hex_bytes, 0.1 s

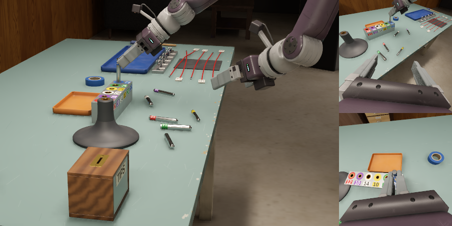R -129 358 1555, -75 67 -4, -6 0 100, 11. L 158 334 1264, -54 50 67, 81 9 58, 94. Camera 1296, 1 31 95, 100 -2 0

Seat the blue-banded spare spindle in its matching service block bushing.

7B47FA846800800800FF5800800800800800800000
